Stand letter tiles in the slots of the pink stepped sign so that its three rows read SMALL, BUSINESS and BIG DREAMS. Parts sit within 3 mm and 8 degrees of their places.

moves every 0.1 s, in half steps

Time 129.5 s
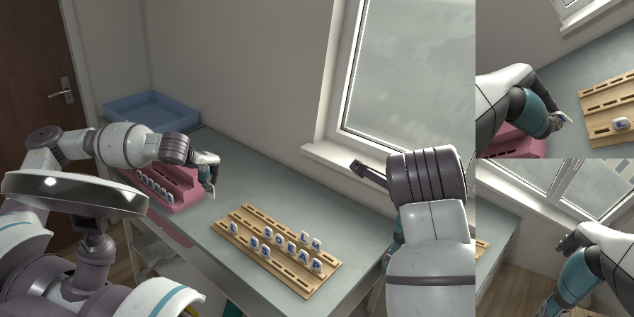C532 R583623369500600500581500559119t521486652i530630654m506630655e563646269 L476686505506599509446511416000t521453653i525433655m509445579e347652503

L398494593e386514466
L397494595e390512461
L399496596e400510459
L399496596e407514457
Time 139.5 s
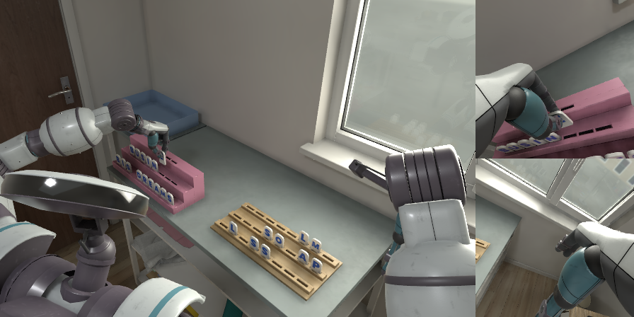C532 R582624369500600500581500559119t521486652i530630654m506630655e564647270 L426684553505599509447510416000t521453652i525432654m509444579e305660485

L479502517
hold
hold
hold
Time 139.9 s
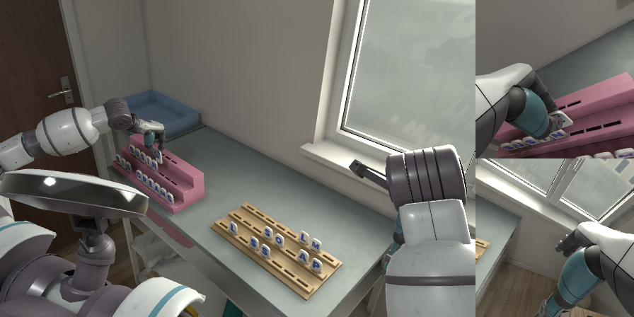C532 R583624369500600500581500559119t521486652i530630654m506630655e563646269 L423684555505599509447510416000t521453652i525432654m509444579e303660484

hold
hold
L503524499501504498500
L503550499503508499500
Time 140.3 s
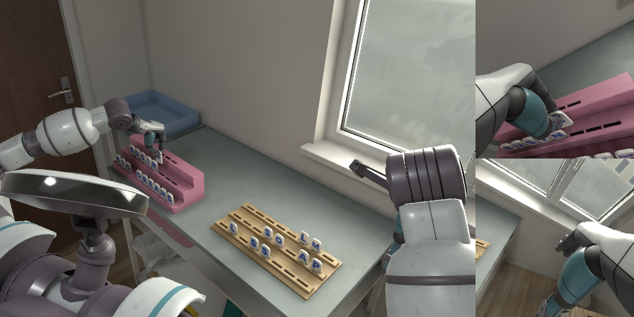C532 R583624369500600500581500559119t521486652i530630654m506630655e563646270 L423685555506599509446511416000t521452652i525432654m509444579e303660484

L502566501
L500558500
L500546500501500498500
L500534500t502489497i502511496
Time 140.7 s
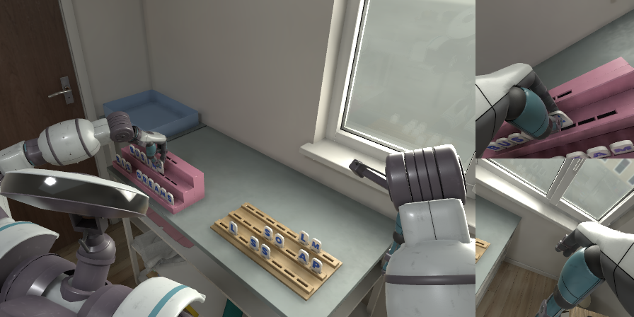C532 R583624370500600500581500559119t521486652i530630654m506630655e563646270 L424697555506599510444512418000t521453652i525432654m509444579e301665482

L500528500t501496499i501504499
L500524500t500501500i500499500
L500516500
Lt500501500i500499500e498494499
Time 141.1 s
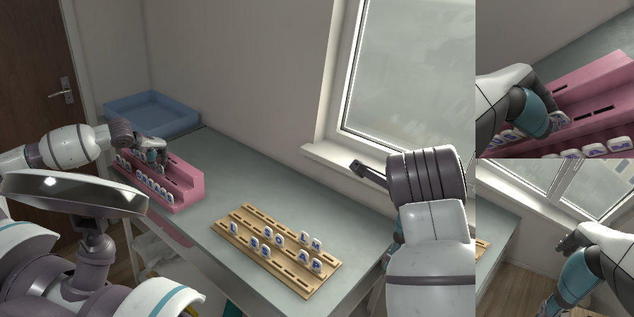C532 R583624369500600500581500559119t521486652i530630654m506630655e563646270 L424702555506599510444512418000t521454653i525430655m509444579e301667482

hold
Lt500503500i499497500
Lt500504499i499496499
L500498500i499497499
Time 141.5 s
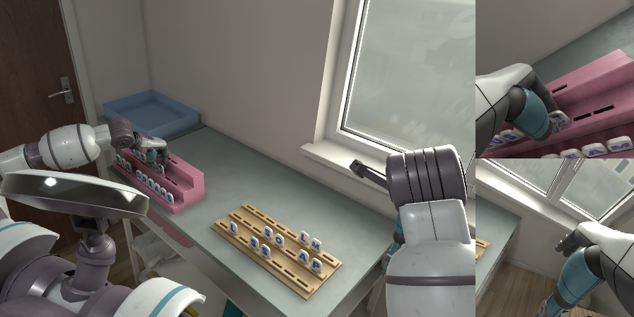C532 R583624369500600500581500559119t521486652i530630654m506630655e563647270 L424702555506599510444512418000t521457652i524428654m509444579e300666482

L500480500t500502500i499497500m500502504
L501458498t500503501i499496501m500501504
L510440491t500503501m500500507
L522438479m500500504
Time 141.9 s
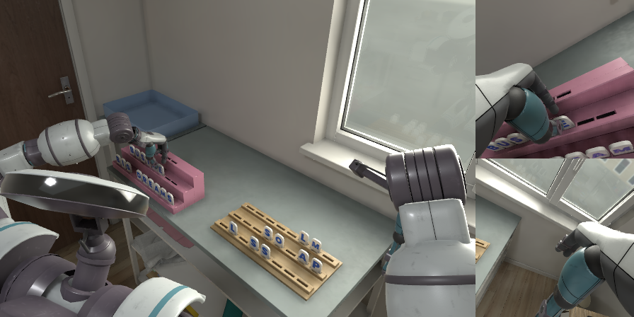C532 R583624370500600500581500559119t521486652i530630654m506630655e563647270 L424696555507599510444512418005t521460653i524424655m509445582e301664483

L550454454i500499500m500503506e530482522
L574474430i500499500m500502505e540482528
L592490414499500502500m500500506e554486537
L598490410e567490542
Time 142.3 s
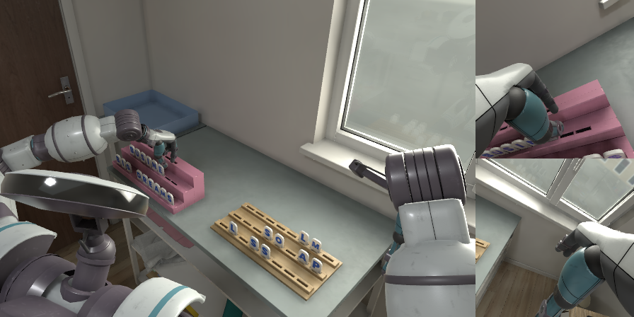C532 R583623369500600500581500559119t521486652i530630654m506630655e563647270 L437688542507599511444512418006t521461653i524422655m509447590e309661488

L602494407497500501500e580490546
L602496407e589488546
L602504407e595486543
L600512406500498500500
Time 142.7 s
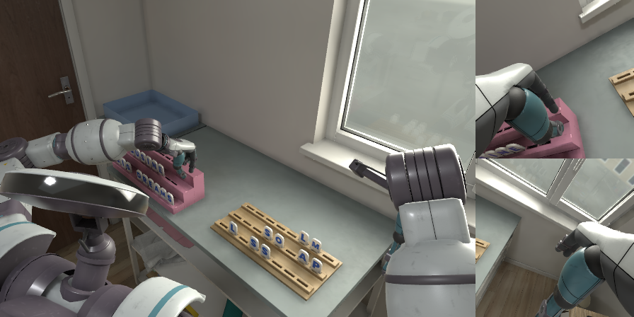C532 R583623369500600500581500559119t521486652i530630654m506630655e563646269 L458687523506599510445512418007t521461653i524422655m509446592e326658497

L600522406
L599526408e613502536
L598530410499500502500e622500531
L598530410e624498526
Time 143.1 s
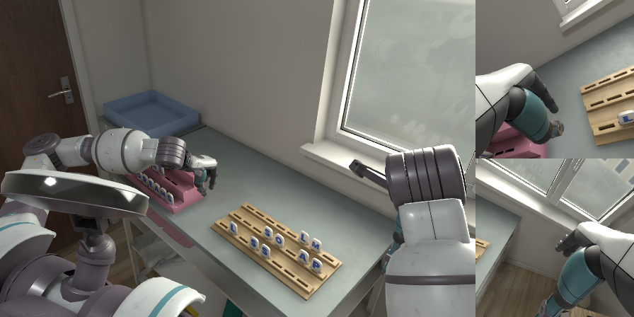C532 R583624370500600500581500559119t521486652i530630654m506630655e563646270 L478692504506599510446511417007t521461653i524422655m509446593e349658504

L599534408e629502519
L599534408498498499500e634510513
L596536409e635510505
L596536411e634514497
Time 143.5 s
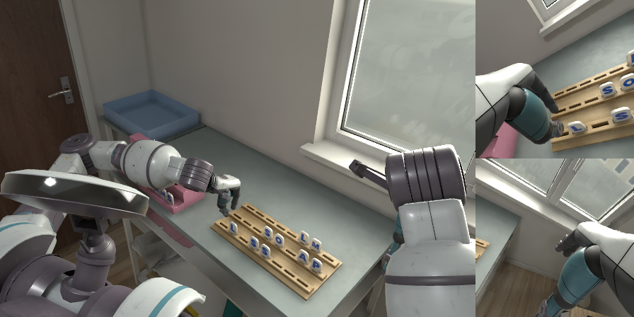C532 R583624369500600500581500559119t521486652i530630654m506630655e563647270 L498699485506599509446510416007t521461653i524422655m509446593e376660507

L588530418e625510489
L576530426e606512487
L555518448
L535516465500500500500
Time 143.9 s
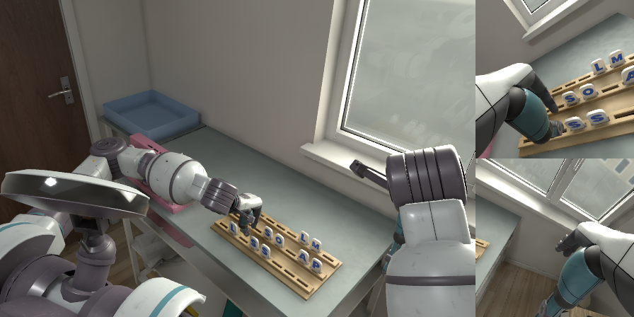C532 R583624369500600500581500559119t521486652i530630654m506630655e563647270 L514705470505599509446510416007t521461653i524422655m509446593e399662504

L517506486
hold
hold
hold
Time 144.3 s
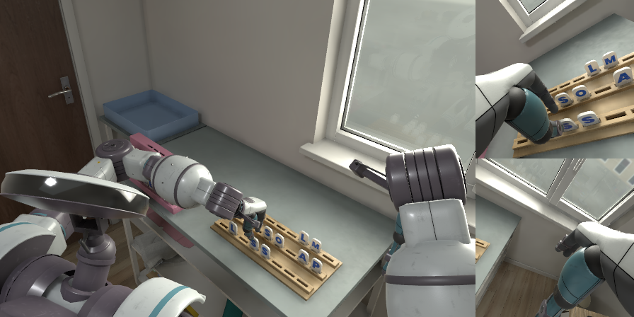C532 R583624369500600500581500559119t521486652i530630654m506630655e563647270 L516706468505599509446511416007t521461653i524422655m509446593e402662504

L500520500
L503540499500502500500t500499500i500502500
L502548501t500496500i500505500
L500536500e498516499
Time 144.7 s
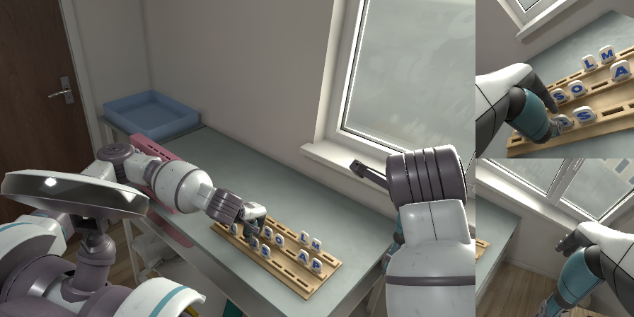C532 R583624369500600500581500559119t521486652i530630654m506630655e563647270 L517711468505599509446511417006t521461653i524423655m509446593e402667504

L498522499t500496500i500505500
Lt500497500i501505500
Lt500497500i501505500
Lt500497500i501506500
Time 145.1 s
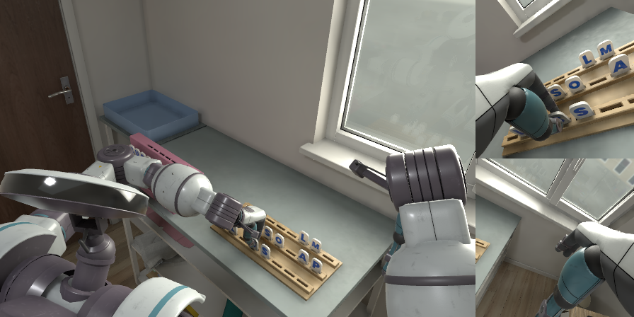C532 R583624369500600500581500559119t521486652i530630654m506630655e563646270 L516715468506599509446511417000t521456653i525430655m509446593e402667504

Lt500497500i500505500
L499496502t500498499i500504498
L499484502t501491497i502510496m500500497
L500466500t502485494i503515493m500501496
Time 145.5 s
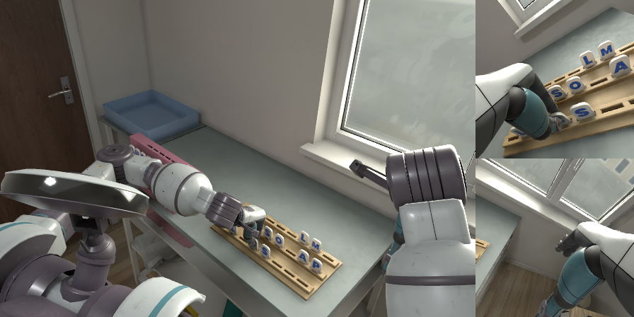C532 R583624369500600500581500559119t521486652i530630654m506630655e563646270 L516714468506599509446511417000t521455653i525433655m509446592e401667504

L500436500t502483494i503516493e499462502
L497416503m500500496e497452501
L485412513m500500496e484448502
L468424528t502485495m500500496e460458507
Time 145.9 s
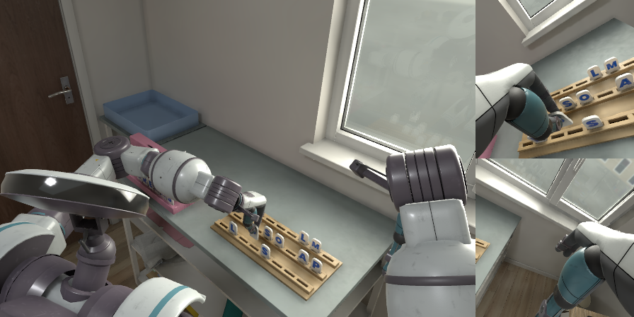C532 R583624369500600500581500559119t521486652i530630654m506630655e563646270 L515699469506599509446511417000t521453652i525433654m509446586e400659504

L441444555m500500496e420474513
L419464576e389490515
L404476591m500500496e368502512
L399480591e362506505
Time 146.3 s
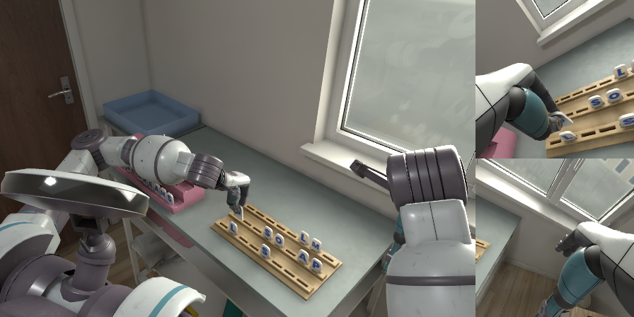C532 R583624370500600500581500559119t521486652i530630654m506630655e563646270 L501690483506599509446511417000t521453652i525433654m509446582e380655506

L399484591e366506496
L402482590m500499498e365502489
L401486592e368504482
L401488592e375508476
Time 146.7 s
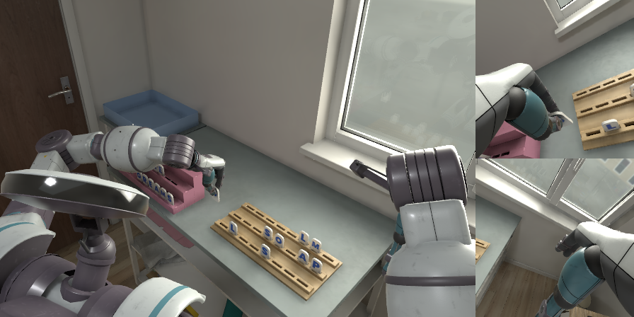C532 R583624369500600500581500559119t521486652i530630654m506630655e563647270 L480686502506599509446511417000t521453652i525433654m509445579e352656505

L400490594e382510470
L400492594e386512466
L399492591500498500500e392510462
L399496591e402510459
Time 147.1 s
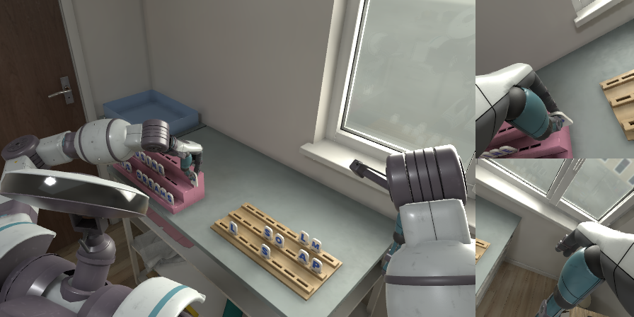C532 R583624369500600500581500559119t521486652i530630654m506630655e563646270 L460685521505599509446510417000t521453652i525433654m509445579e329659498

L401496592e409510458
L404498591e420506458
L409498583
L420500572
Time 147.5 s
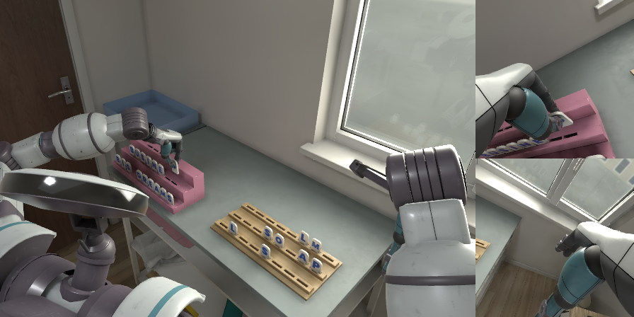C532 R583624369500600500581500559119t521486652i530630654m506630655e563646269 L440684539505599509446510416000t521453652i525433654m509445579e312660490

L442500553
L462500536
L484500517
L496500505
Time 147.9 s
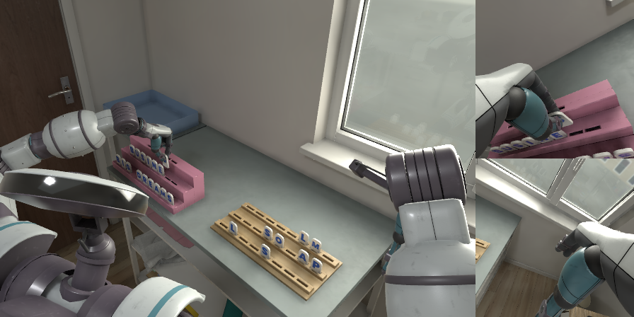C532 R583624369500600500581500559119t521486652i530630654m506630655e563646269 L431684547505599509446510416000t521453652i525433654m509445579e307661487

hold
hold
L504524502501498503500
L505550502499498506500
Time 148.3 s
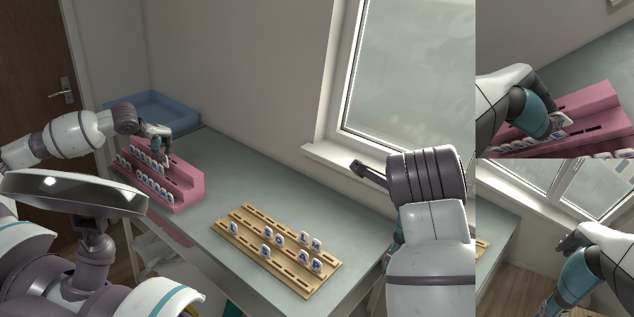C532 R583623369500600500581500559119t521486652i530630654m506630655e563646269 L431685547505599509447510416000t521453652i525433654m509445579e307662487

L506564501499498506500e505514504
L502558501e498512499
L500544500e495510496
L499532497t502488497i502512496m500499500
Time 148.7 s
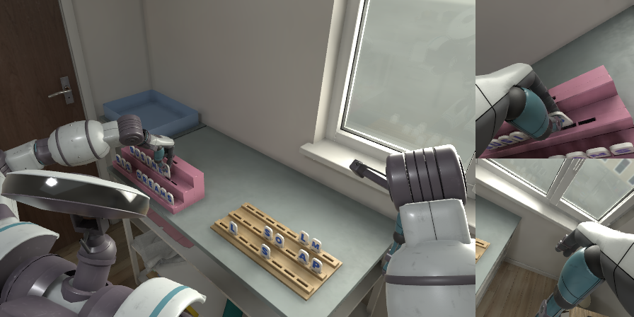C532 R583624370500600500581500559119t521486652i530630654m506630655e563647270 L432696548502600509447508416000t521453652i525433654m509445579e308665487

L501526498t501496499i501504499
L500528500t500501500i500499500m500501500
L501516503m500501500
Lt500501499
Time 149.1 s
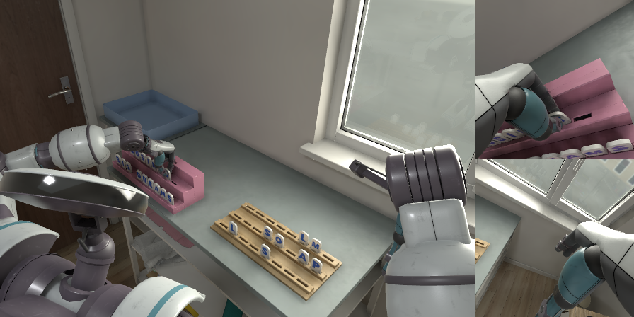C532 R583624369500600500581500559119t521486652i530630654m506630655e563646269 L432702548502600509447509416000t521455653i525431655m509446579e307666487

Lt500501500i500500499
Lt500503500i499497500
Lt500504500i499496500
L500496500
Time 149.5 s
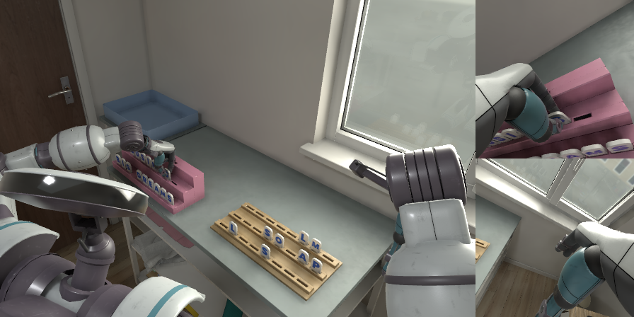C532 R583624369500600500581500559119t521486652i530630654m506630655e563646269 L432702547502600509447509416000t521458652i524429655m509446579e307666487

L500478500i500496500m500500506
L503456499t500501501i499496500m500500505
L513440490t500502501i499495500m500500509
L529438478
